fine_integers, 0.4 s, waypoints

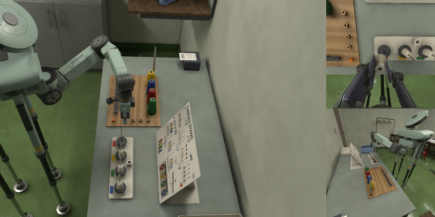R 542 -283 1006, 0 0 -100, -35 -94 0, 23. Base. Camera 230 -1210 2187, 33 58 -74, 91 -41 8
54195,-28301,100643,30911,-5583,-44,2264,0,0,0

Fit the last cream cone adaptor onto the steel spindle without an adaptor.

51914,-29064,100056,30899,-5588,-46,1496,-9,8,-1
